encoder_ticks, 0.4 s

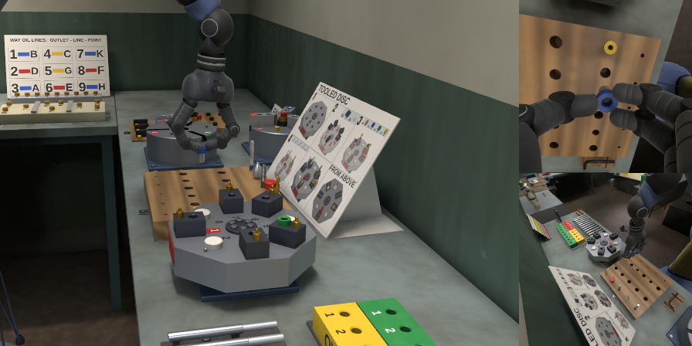R joints -2 131 -2 121 -66 37 -35, 499 -563 975, -10 5 -99, -94 31 11, 12, tips 0 -19 158, 15 16 160, -15 16 160. Torso joints 497. Camera -167 -1609 1356, 59 74 -33, 79 -61 3
2027,3541,2020,3427,1298,2474,1652,12,0,-19,158,15,16,160,-15,16,160,497

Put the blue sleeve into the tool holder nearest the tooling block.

2075,3551,1920,3349,1264,2493,1506,0,0,-9,154,15,7,156,-15,6,155,497
